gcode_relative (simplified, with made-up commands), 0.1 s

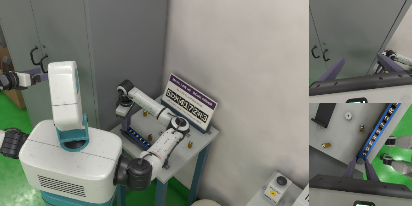R 474 -64 65, 0 0 -100, -99 15 0, 34. L 392 257 404, 85 -38 -37, -26 -90 34, 128. Base. Camera -614 -406 1405, 68 13 -72, 24 -97 5

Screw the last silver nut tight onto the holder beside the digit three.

T1 G91 G1 X-0.1 Y-0.7 Z6.7 A0.0 B0.0 C0.0 S40.1
